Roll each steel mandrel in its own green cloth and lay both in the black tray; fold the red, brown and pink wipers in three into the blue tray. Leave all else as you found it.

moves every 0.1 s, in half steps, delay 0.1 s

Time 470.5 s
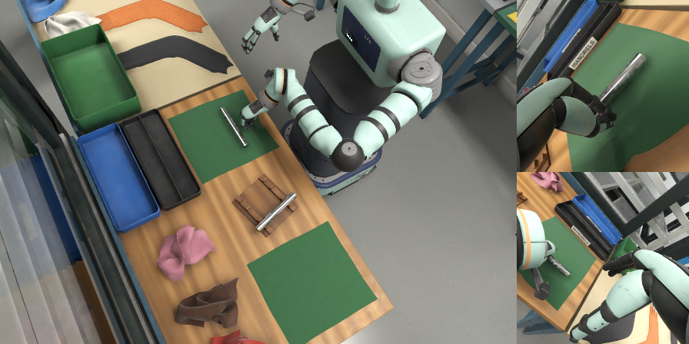C566 R521723452500600500413500450081t513490603i518589604m503590605e507677531 L515776417501600500587499549000t511461603i519458606m503456606e580728369

Re503478501 Lt500500499e516482516
Re503480501 L503496501e516480516
Re502480499 Le515478517
Re503480498 Le515478517
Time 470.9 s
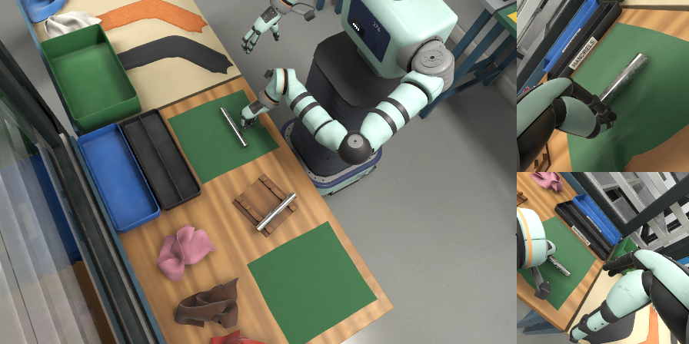C566 R521723452500600500413500450081t513490603i518589604m503590605e508671531 L515776417501600500587499549000t511462602i519458606m503456606e584723372

R503496501e503480498 Le515478517
R503496501e503480498 Lm501501499e513478518
Re503482498 Lt501499500e511476519
Re503482498 L503496501e511476519
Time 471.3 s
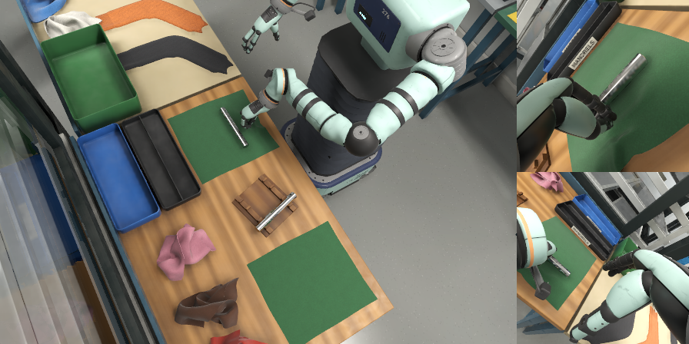C566 R521723452500600500413500450081t513490603i518589604m503590605e509666531 L515776417501600500587500549000t511462602i519458606m503457605e587718376

Re503482498 Le511476519
Re503484498 L503496501e510474520
R503496501e503486498 Lt500499500e506478518
Re502490499 L503496501e505484513
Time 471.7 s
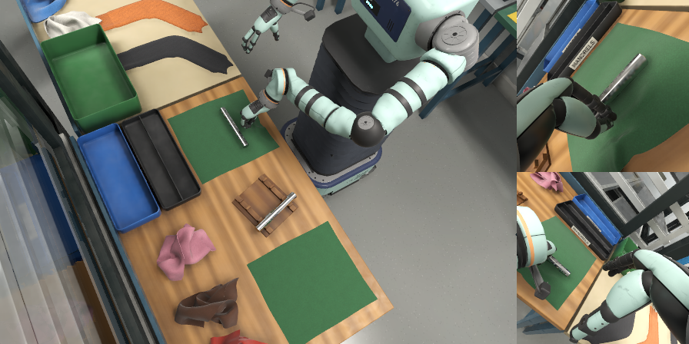C566 R521723452500600500413500450081t513490603i518589604m503590605e510662530 L515776417501600500587500549000t511462602i519458606m504456605e589712380

Re502494499 Le504488511
hold
Re502494499 Le501492506
R503494501
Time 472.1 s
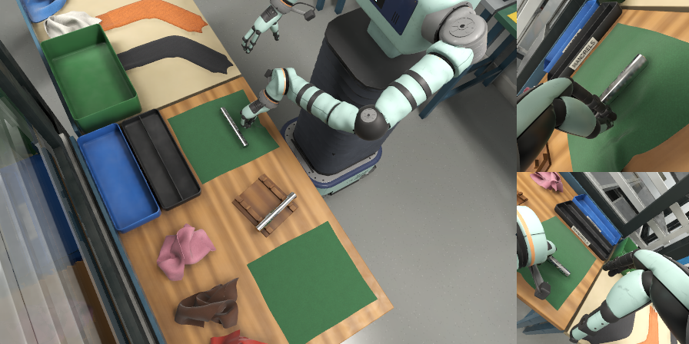C566 R521723452500600500413500450081t513490603i518589604m503590605e511660530 L515776417501600500587500549000t511462603i519458606m504456605e590709382

hold
hold
hold
hold
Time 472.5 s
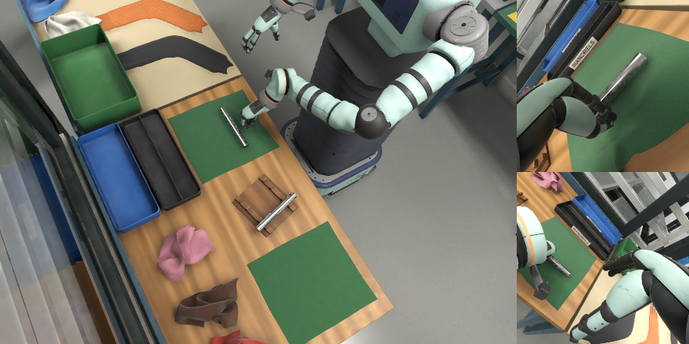C566 R521722452500600500413500450081t513490603i518589604m503590605e511659530 L515776417501600500587500549000t511462603i519458606m504456605e590709383

L502492499i500501500
R503496501 L505490497499500503500t500501500i500499500m500500499
L507490496t500507501i500496501m500497500
L509488495498500504500t500508501i501494501
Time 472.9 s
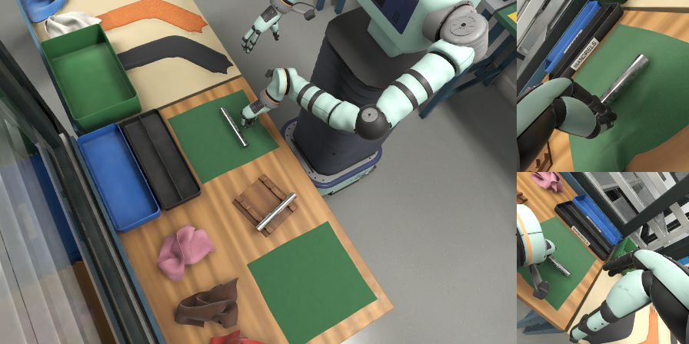C566 R521722452500600500413500450081t513490603i518589604m503590605e511659530 L516775417499600500587501549000t511462603i519458605m504456605e590709382

L510486494498500504500t500512501i501490501m500493501
L509488492498500504500t501504500i500493500m500498500
L510488494498500504500t501507500i500488501m500494500
L512488493496500505500t501501500i499495499m500498500
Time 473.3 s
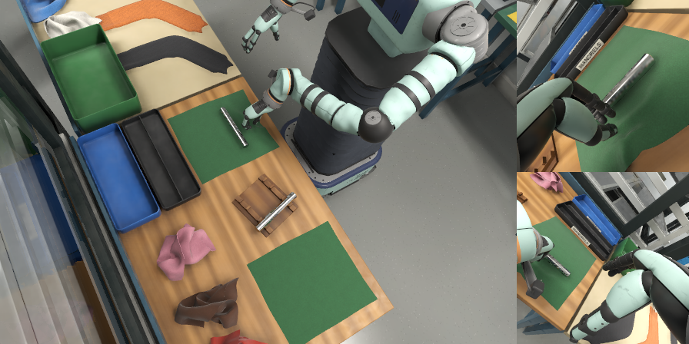C566 R521722452500600500413500450081t513490603i518589604m503590605e511659530 L517773415497600498587504549008t511472603i519452607m504451605e592708380

L512488493497500507500t501506501i499493499m500493500
L512490493499498505500t501502501i499498499m500497500
L515492494498498504500t500506501i500494500m500493500
L515492494496500505500t500502500i500498500m500498500
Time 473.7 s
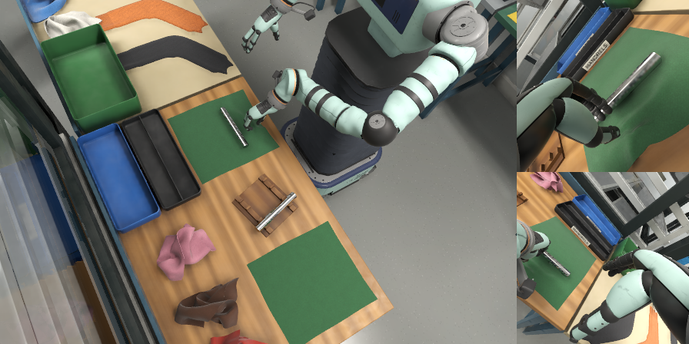C566 R521722452500600500413500450081t513490603i518589604m503590605e511659530 L519772414493600496586508550019t512477604i518444606m504445605e594708377

L513494495497500507500t500506500i500495500m500494500
L513494495497500507500t501501500i499499499m500499500
L513494495496500505500t501506500i499494500m500494500
L513496495498500504500t500502500i500499500m500499500
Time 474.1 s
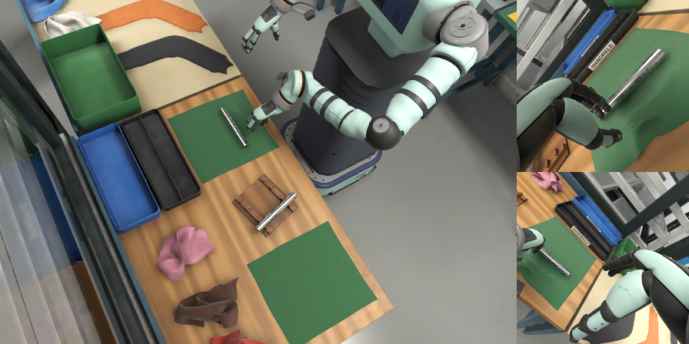C566 R521722452500600500413500450081t513490603i518589604m503590605e511659530 L522771412488599493586513549028t512481604i518440605m504440605e597709375

L516498495499500505500t500507500i500494500m500494500
L516498495497500507500t500502500i500499500m500499500
L516498495497500507500t500506500i500494500m500494500
L517498497497500507500t500501500i500499500m500498500e510500497
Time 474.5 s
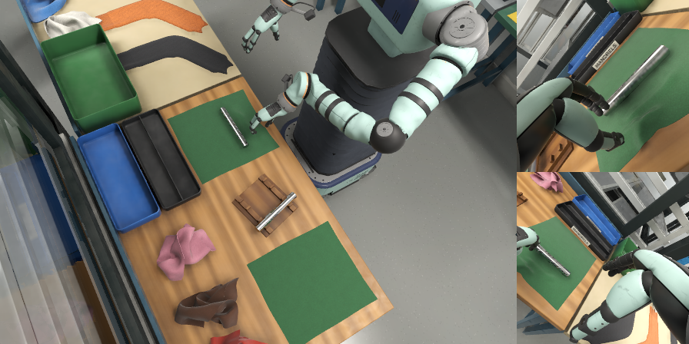C566 R521722452500600500413500450081t513490603i518589604m503590605e511659530 L524771411484598492585518549037t513486605i518436606m504436606e600710373

L517500497494500506500t500506500i500494500m500493500
L517500497496500505500t500502500i500498500m500499500
L517502497497500507500t500507500i500494500m500494500
L519502496497500507500t500502500i500498500m500499500
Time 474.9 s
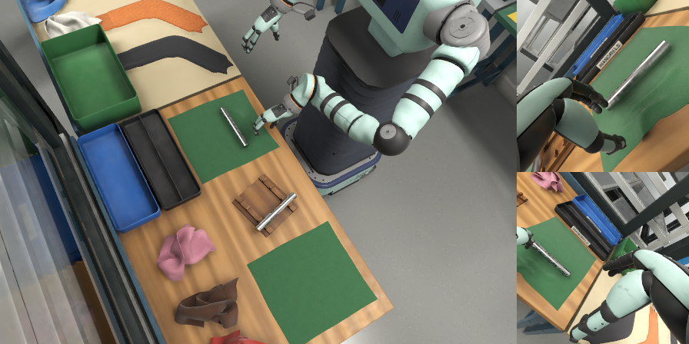C566 R521722452500600500413500450081t513490603i518589604m503590605e511659530 L528772410480597489585523548046t512490605i518431606m503431606e602711372

L520502498497500507500t500507500i500493500m500493500
L520502498495500508500t500503500i500497500m500497500
L520504498495500508500t500507500i500493500m500493500
L521504499495500508500t500503500i500497500m500497500
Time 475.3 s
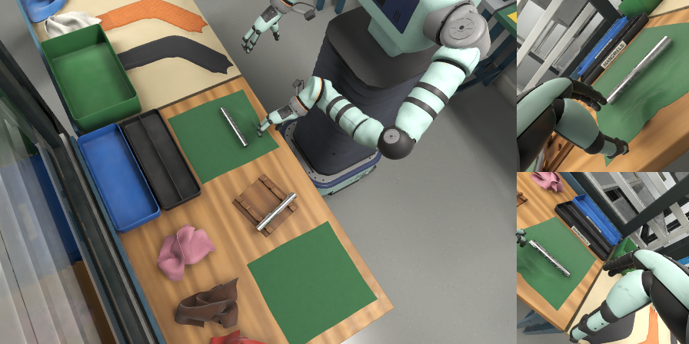C566 R521722452500600500413500450081t513490603i518589604m503590605e511659530 L531773409475596486583529547058t512496605i518425606m503425606e606713371

L522506498495500508500t500508500i500493500m500493500
L522508498497500507500t500504500i500497500m500496500
L519506500497500507500t500506500i500494500m500494500
L516504500496500505500e507504500
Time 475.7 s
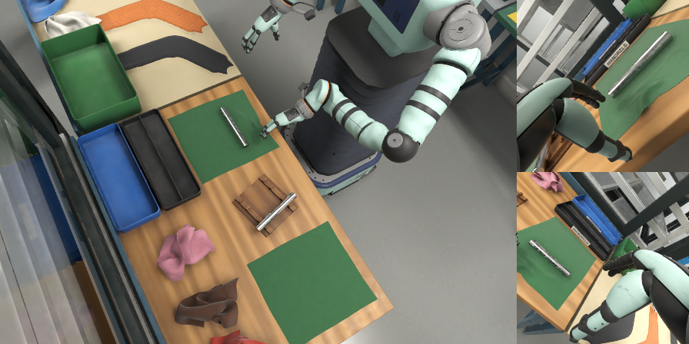C566 R521722452500600500413500450081t513490603i518589604m503590605e511659530 L535775409470594483582534547072t512503605i518419606m503419606e610716370

L513504499498500504500t501503499i500497499m500496499e503502501
L510502501
L505500501498500501500t500501500i500499500
Lt500501500
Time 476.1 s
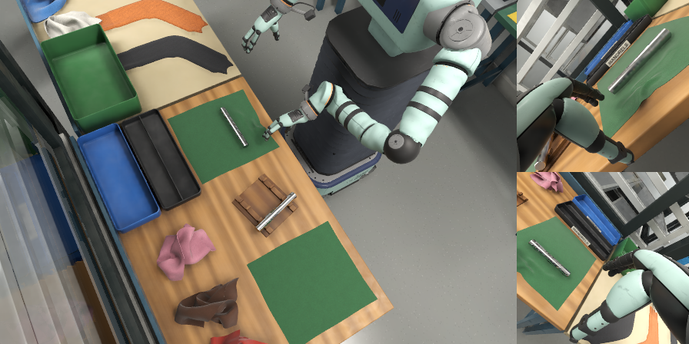C566 R521722452500600500413500450081t513490603i518589604m503590605e511659530 L538776408468593482581537546079t513506604i518415605m503414605e612717370

hold
hold
hold
R504500500499500498500
R514506496497502490500
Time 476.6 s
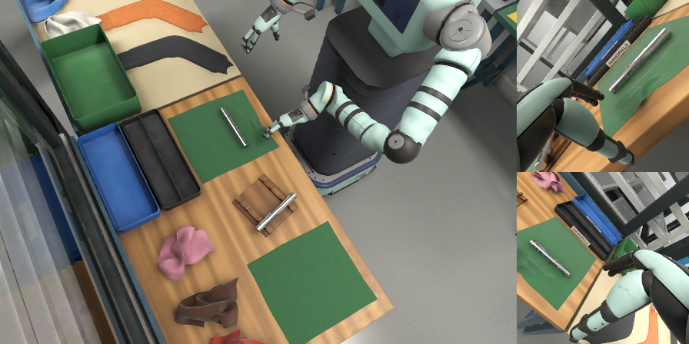C566 R521722452500600500413500450081t513490603i518589604m503590605e511659530 L538776408468593481581537546080t513507604i518414605m503414605e612717370

R525516492493504481500e496514500
R538524486489508469500e496518498
R552528481484512458500e496522498
R564528478482516446500e498524497
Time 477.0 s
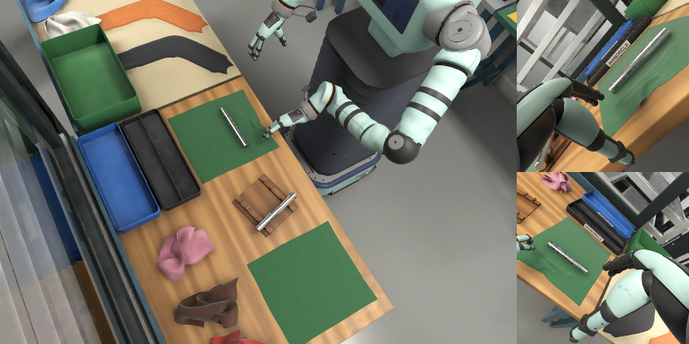C566 R528727449518598493412513454081t513490603i518589604m503590605e510662529 L537776408467593481581537546080t513507604i518414605m503414605e612718370

R578530475481524432500e494536501
R588522469481532421500e495544496
R594508463481540409500e496548500
R591492458481550397500e498552504
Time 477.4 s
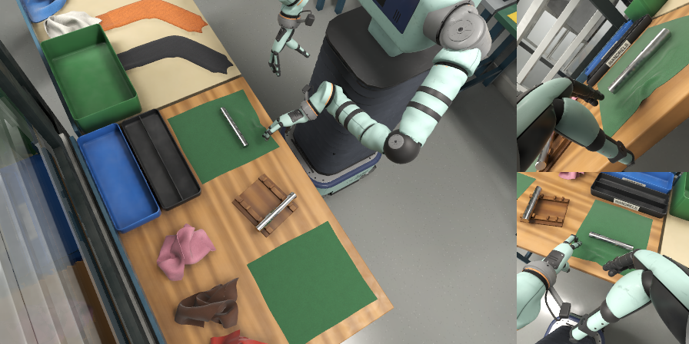C566 R547732442561574472422552467081t513490603i518589604m503590605e509668528 L538776408468593481581537546080t513507604i518414605m503414605e612717370

R584476453485560385500e497554507
R563460446491568375500e500562504
R533450441497576365500e502566508
R499448440500582356500e506568510
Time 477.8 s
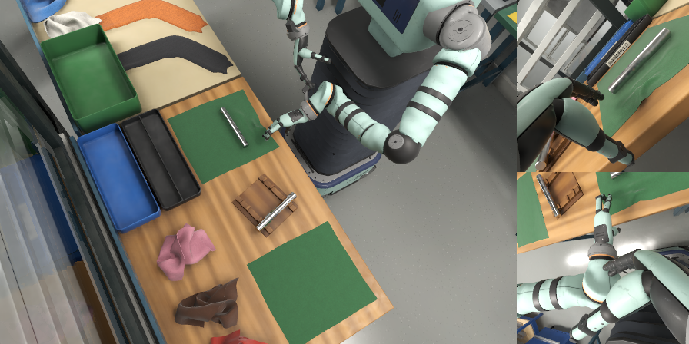C566 R563724429574504433480597485081t513490603i518589604m503590605e509680528 L538776408468593481581537546080t513507604i518414605m503414605e612717370

R465456444508586349500e509570511
R437468456514584343500e512568509
R422488470514578340500e513564511
R408516482514576343500e517562509
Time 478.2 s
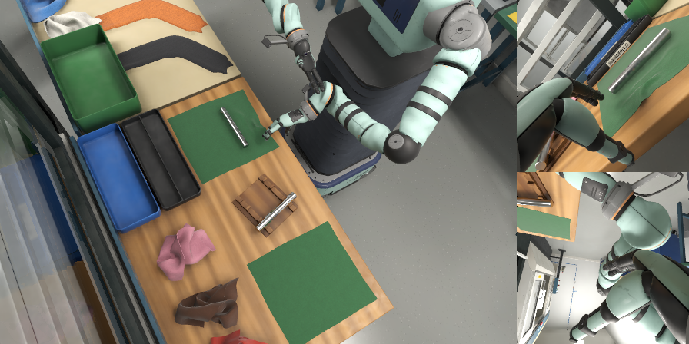C566 R550715417495467406572564473081t513490603i518589604m503590605e511692530 L538776408468593481581537546080t513507604i518414605m503414605e612717370

R405538496509576346500e517558509
R408558513503574352500e518556508
R417576528499574361500e520552509
R428584540494576373500e521548508
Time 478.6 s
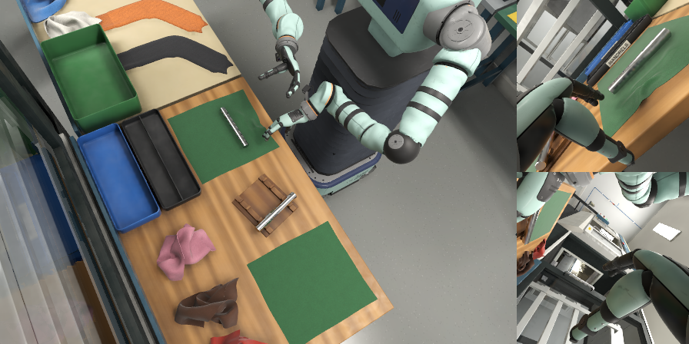C566 R528726418433519428567474431081t513490603i518589604m503590605e514704532 L538776408468593481581537546080t513507604i518414605m503414605e612717370

R442590548491576387500e522546506
R457590556490574401500e520542507
R470586560491572415500e520538507
R482580560492568428500e519534505
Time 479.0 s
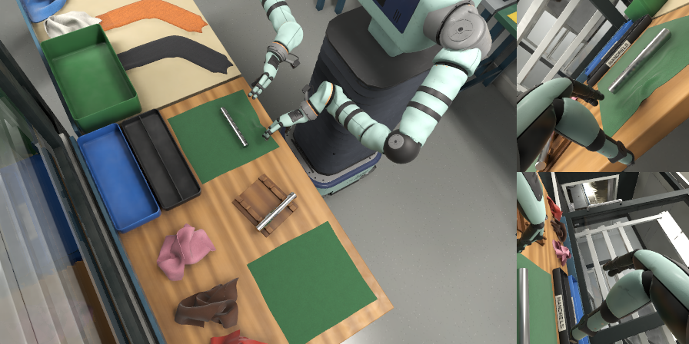C566 R516748430441571462485444419081t513490603i518589604m503590605e518714534 L538776408468593481581537546080t513507604i518414605m503414605e612717370

R490568557493560441500e516528504
R497558553494554455500e515524502
R501546546497546464500e514520501
R505534536498536473500e512516500
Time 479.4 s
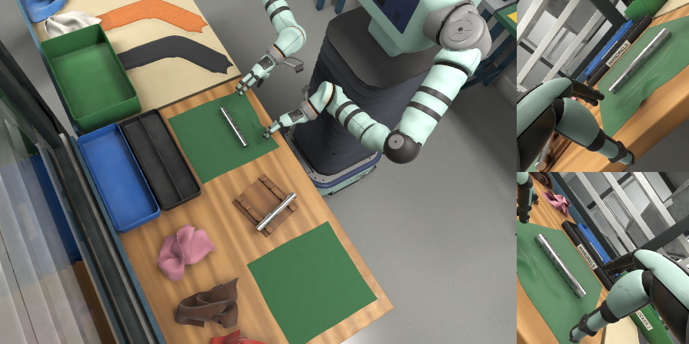C566 R514763442462590478433457440081t513490603i518589604m503590605e522720536 L538776408468593481581537546080t513507604i518414605m503414605e612717370

R505524527499526482500e507512500 L503498501
R503514517501516490500e504508500
R502506508e503504498
R502500503500502500500e501500497
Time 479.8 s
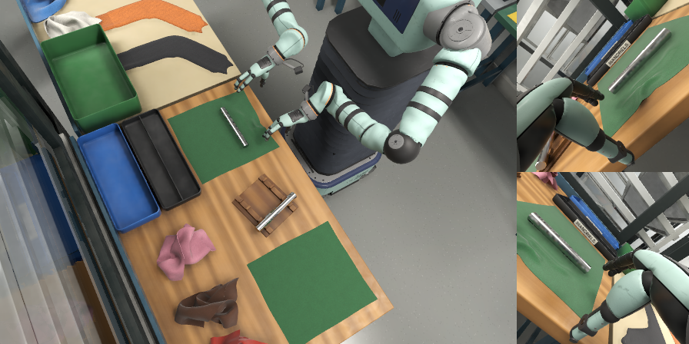C566 R515769447470594483419466453081t513490603i518589604m503590605e524723536 L538776408468593481581537546080t513507604i518414605m503414605e612717370

hold
hold
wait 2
R503494501
hold
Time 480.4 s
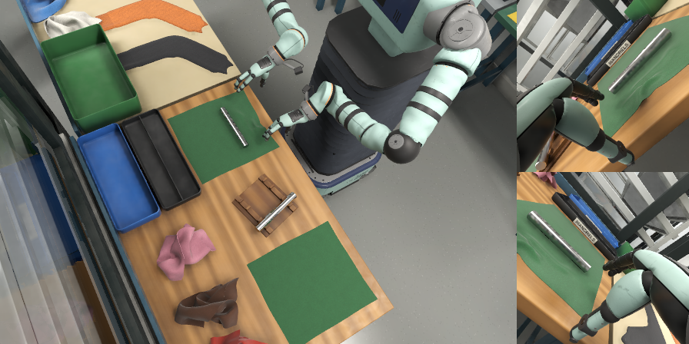C566 R515769447470594483419466453081t513490603i518589604m503590605e524723536 L538776408468593481581537546080t513507604i518414605m503414605e612717370

hold
hold
R503502501 L503500501
R503508501t500501500 L503502501
R503514501499500503500i500499500m500499500 L503506501499500503500
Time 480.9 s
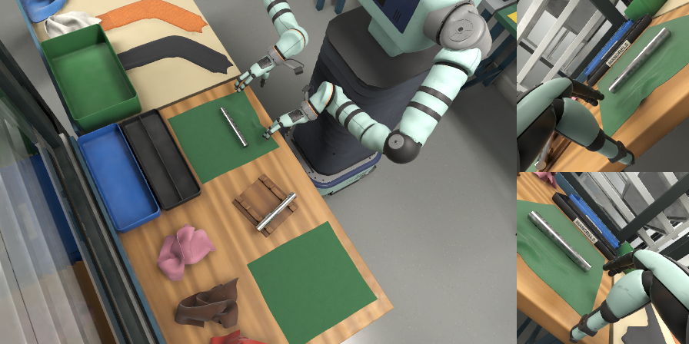C566 R516769447470594483419466453081t513490603i518589604m503590605e524723536 L538776408468593481581537546080t513507604i518414605m503414605e612717370

R504520502498500504500i500498501m500498500 L503510501
R504526502498500504500t500501500 L503512501499500503500
R501530502498500504500t500501501m500498500 L502514503498500504500
R502530503496500505500 L502516503
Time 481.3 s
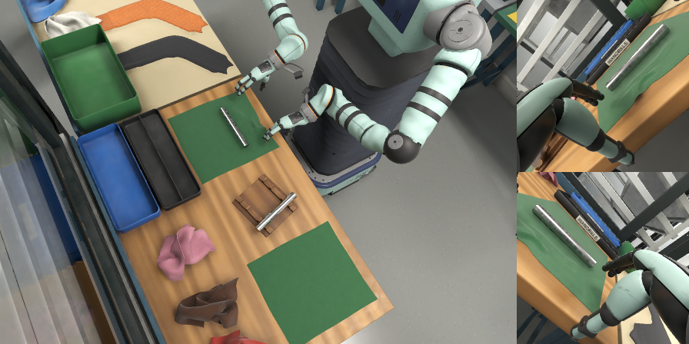C566 R516775447468593482419463454081t513491603i518587605m503588605e526725536 L538779408466592481580539545080t513507604i518414605m503414605e612719371

R504530502496500505500t500501501i500499500m500498500e508510493 L504514502499500503500
R503528501498500504500 L503512501499500503500
R503522501498500504500t500502500i500499500 L503510501
R504516502 L503508501499500503500
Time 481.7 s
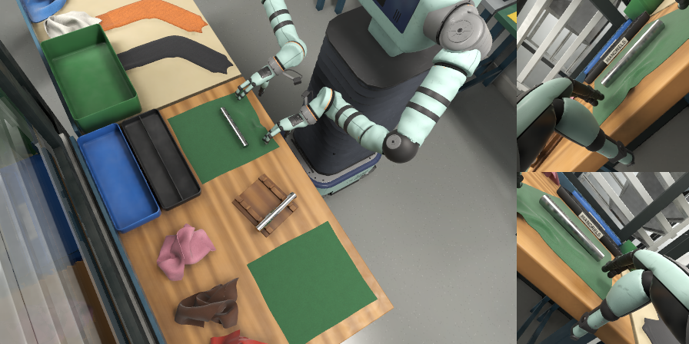C566 R516782448465591480421459455081t513492604i518586605m503586605e528728535 L538783408464591480579541545080t513507604i518414605m503414605e613721373

R502512503499500503500 L503504501
Le494498501
hold
hold
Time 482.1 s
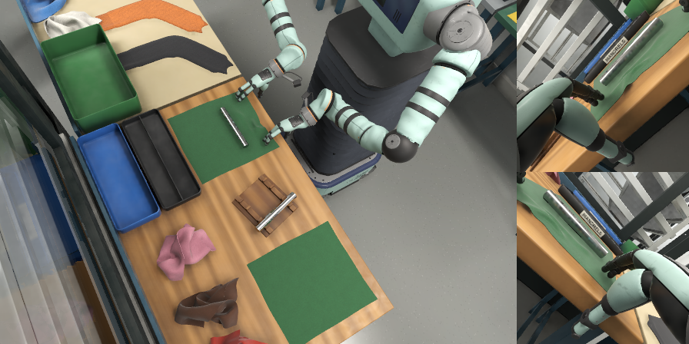C566 R516784448463591479421458455080t513493604i518586605m503586605e529729535 L538784408463591480579542545080t513507604i518414605m503414605e613722373

L501498502
R502498499 L501500502
R502500499 L501502502
R503500501 L502502499
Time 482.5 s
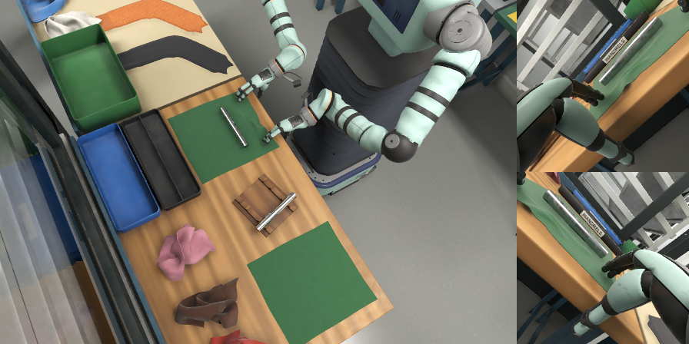C566 R516784448463591479421458455080t513493604i518586605m503586605e529729535 L538784409463591480579542545080t513507604i518414605m503414605e612722373

L502502499
R501500502 L501504502
L502504503
R503500501 L504504502498500501500
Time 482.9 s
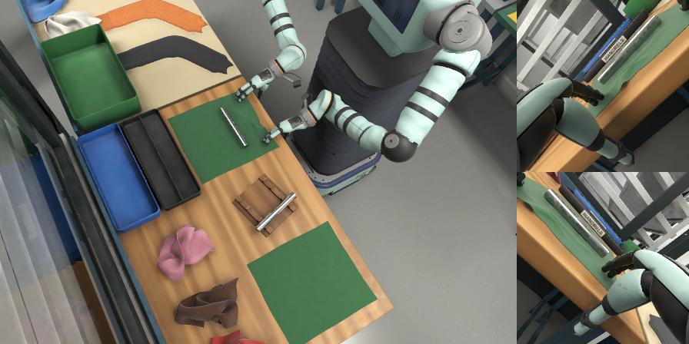C566 R516785448463591479421458455080t513493604i518586605m503586605e529730535 L538786409463591480579542545081t513507604i518414605m503414605e612723374

R504500502499500503500 L504506502m500501501
R505500504498502504500 L505506501497500502500i500502500m500502501
R507502503496502505500 L507504503498500504500
R507502503497500507500 L508504505498500504500i500504501m501504501
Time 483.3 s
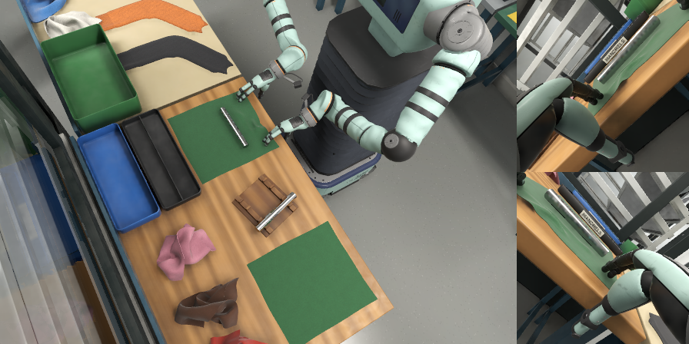C566 R517785448462590478422456456080t513493604i518586605m503586605e530731535 L539786409461589477578545544081t513507604i518412605m503411605e613724375

R509502504497500507500 L510506506496500505500m501505501
R510502506495500508500 L511506507497500507500i500504501m500506501
R510502506495500508500 L511504507497500507500i500505501
R509502504497500507500 L510504506496500505500m500507501
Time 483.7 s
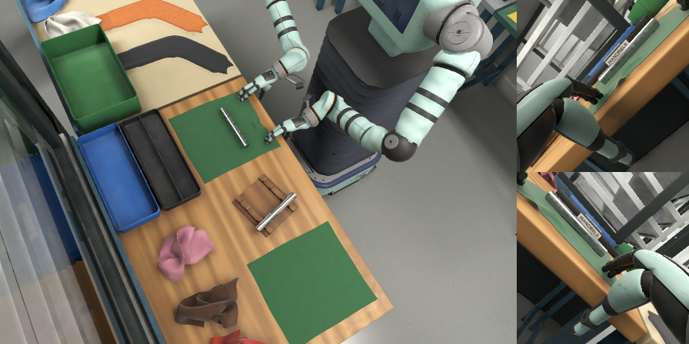C566 R518786449457587476424451458080t513494604i518586605m503586605e532733536 L540787410456586475575550543081t513507604i518413604m504411605e615726376

R509502504497500507500 L510506506496500505500i500505502m500507501
R509502507495500508500 L512506505497500507500
R509502507495500508500m500498500 L512504505497500507500m500507501
R510502506495500508500 L512504505499500505500
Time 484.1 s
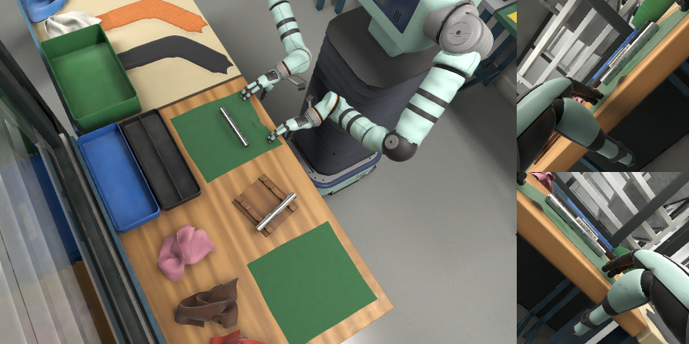C566 R520787450452584473427445459081t513494604i518586605m503587605e534735536 L541787411452583472572556541081t513507604i518413605m504413605e616729377

R509500504497500507500i500499501 L510506506498500504500i500505501m500507501
R509502504497500507500 L510506506496500505500
R509502504495500508500 L511504507497500507500
R510502506495500508500m500498501 L512504505497498507500i499505501m500507501
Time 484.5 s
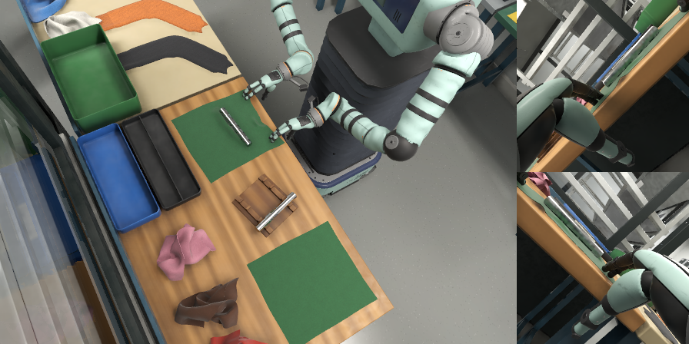C566 R521788450448580471430440461081t513493604i518587605m504587605e536737537 L543788412447580470569561539080t513507604i518414605m504414605e618731379

R509500507497500507500m500497501 L512506505496500505500i499505501
R508502505497500507500 L512506505496500505500
R509502504495500508500i500498500 L510504506499500505500m500507500
R509502504495500508500 L510504506499500505500
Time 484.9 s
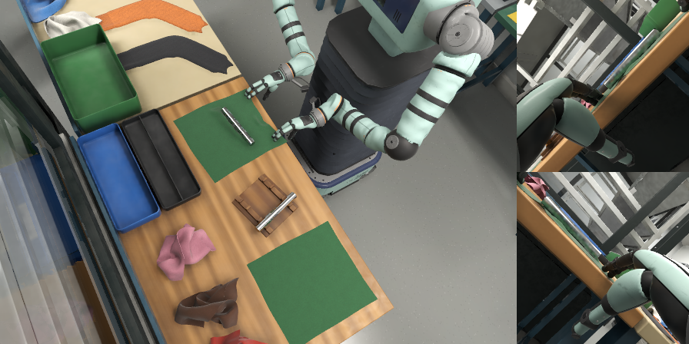C566 R523788451443576468434435463081t513493604i518586605m503586605e539738537 L545788412443576467566565537080t513507604i518415605m504414605e620734381

R508500505497500507500m500497500 L510506506497500507500
R509502507497500507500 L510506506497500507500i500504501
R510502506497500507500m500497500 L512504505496500505500
R509502504496500505500i500499501 L512504505496500505500
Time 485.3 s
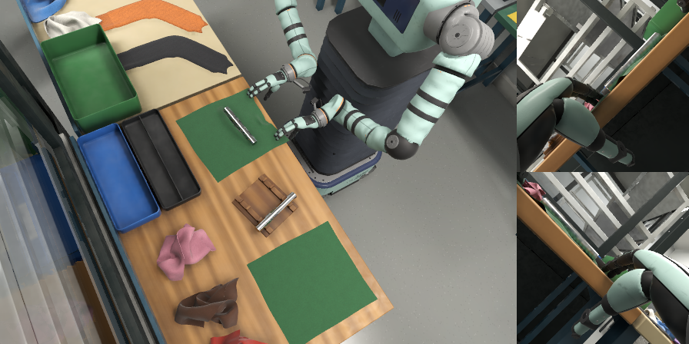C566 R524789452439572466437431465080t513493604i518586605m504586605e541740538 L546789413439572465562570535079t513507604i518415605m504415605e621736382

R509500504494500506500i500498501 L509504504497500507500
R508502505495500508500 L509504504497500507500i500503501m499505501
R508502505497500507500 L510504506497498507500
R508500505497500507500 L510504506499500505500
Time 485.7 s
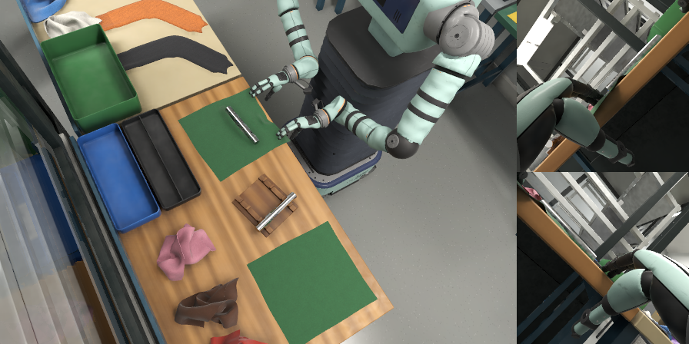C566 R526789453436568464441426467080t513493604i518586605m504586605e543742538 L548789414436567463558574533080t513507604i518415605m503415605e623738384

R508500505497500507500 L509502504498500504500
R507500503 L507502503498500504500
R504500502498500501500 L505504501
Ri500498501 Lm500505501
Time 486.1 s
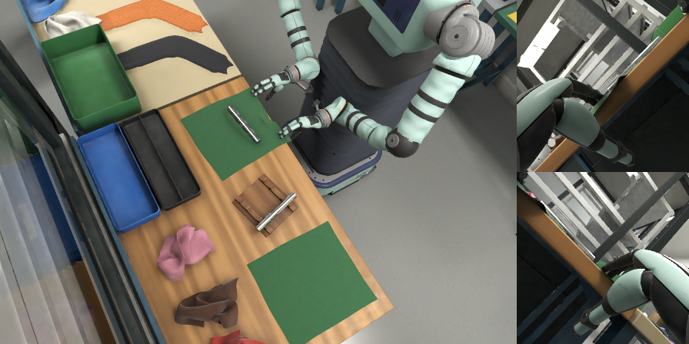C566 R527790454434565462444424468080t513493604i518586605m504586605e545743538 L549790415433564462555577532080t513507604i518415605m503415605e624739386

hold
Lm501506500
hold
R500496500
R500494500500500500500
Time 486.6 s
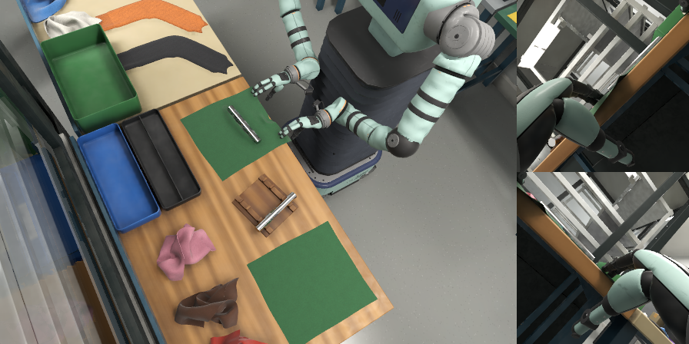C566 R527790454433564462444423469080t513494604i518586605m504586605e545743538 L549790415433564462555577532080t513507604i518414605m504415605e624740386

R499492498
R496490498 Lm500505501
R493488497i500501499m500501500
R489488493m500502500
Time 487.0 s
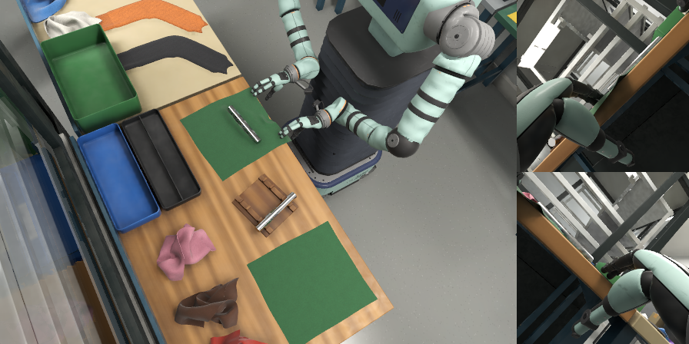C566 R526788453434564462444424469077t513494604i518584606m504583605e544743538 L549790415433564462555577532080t513507604i518414605m504415605e624740386

R482492490
R481496488t501499500
R481498488i500501500
R485500490t499499500 Lm499505500
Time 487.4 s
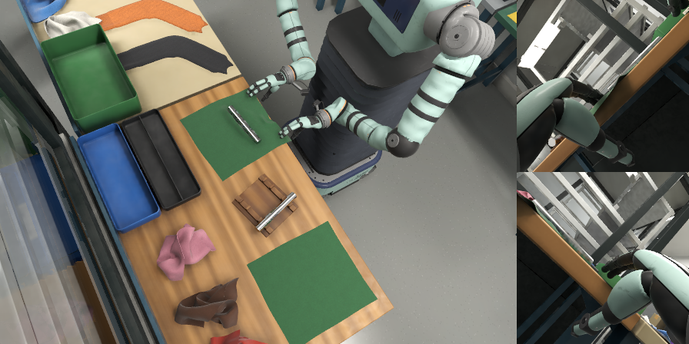C566 R522787451433564462444423469079t513494604i518585605m504585605e543742537 L549790415433564462555577532080t513507604i518414605m504415605e624740386

R490502494
R495504496t499500500
R497506499
R500502500
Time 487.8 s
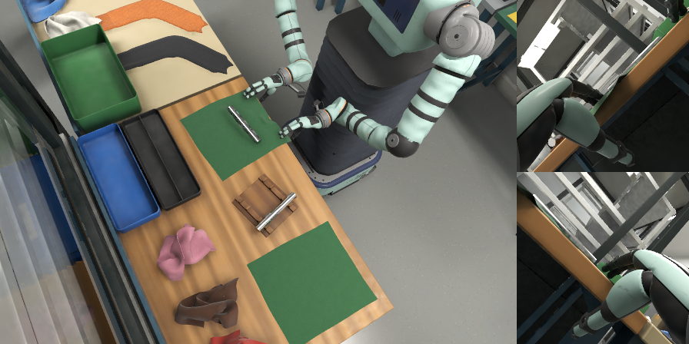C566 R520789450433564462444423469080t513493604i518586605m504585605e542741535 L549790415433564462555577532080t513507604i518414605m503415605e624740386

Li500505501
hold
Lm500504501
hold
R501500502
R500502500
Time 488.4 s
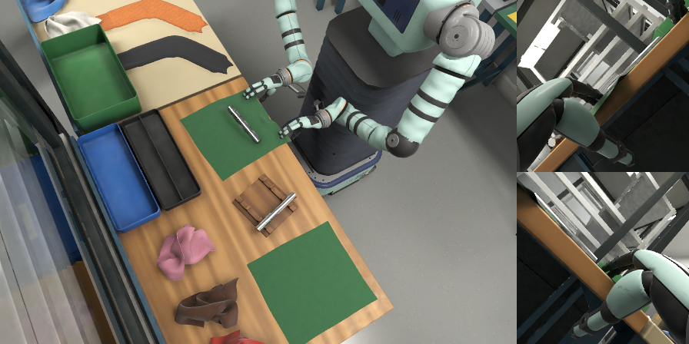C566 R520789450434564462444423469080t513493604i518586605m504585605e542741535 L549790415433564462555577532080t513507604i518414605m503414605e624740386

hold
R503500501
R503500501
R502502499
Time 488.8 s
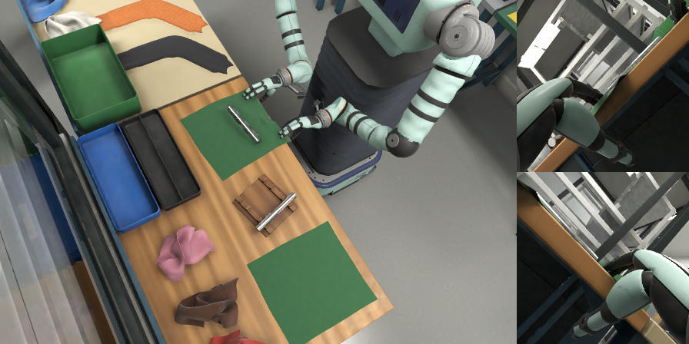C566 R520790450433564462444423469081t513493604i518586605m504586605e543742535 L549790415433564462555577532080t513507604i518414605m503414605e624740386

R503502501 Lm500504500
R504500502
R504500502i500498501
R507502503m500497500
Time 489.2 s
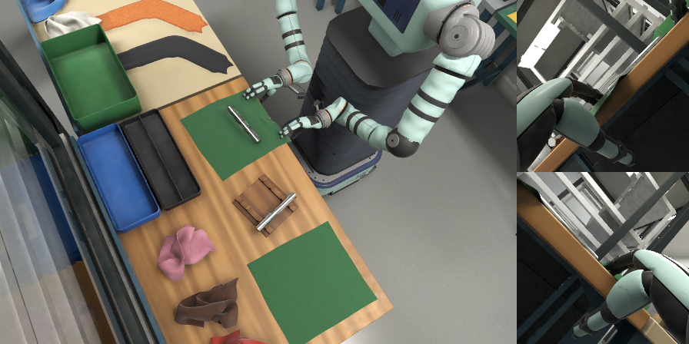C566 R520790450433564462444423469081t513493604i518587605m503588605e543742535 L549790415433564462555577532080t513507604i518414605m504414605e624740386

R509502504i500497501m500496500 Li499506501
R510502506i500496501m500495501 Li499506502
R510502506i500495501m500494501 Li499507502
R510502506
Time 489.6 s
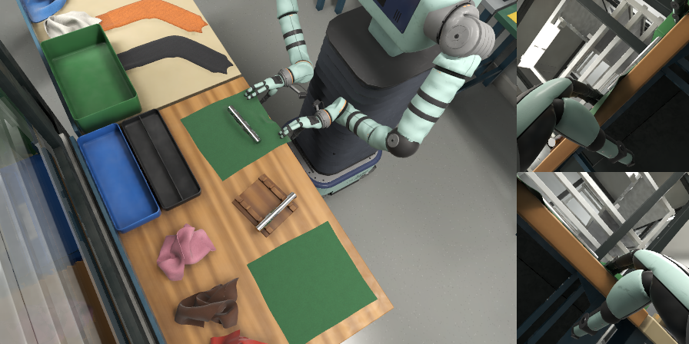C566 R521790450433564462444423469081t512493604i518588604m503589605e544742535 L549790415433564462555577532080t513507604i517414605m503415605e624740386

R509502507i499494502m500493501 Li500507502
R510504508m500492501
R511504507i499493502 Lm500503501
R510502506m500491501
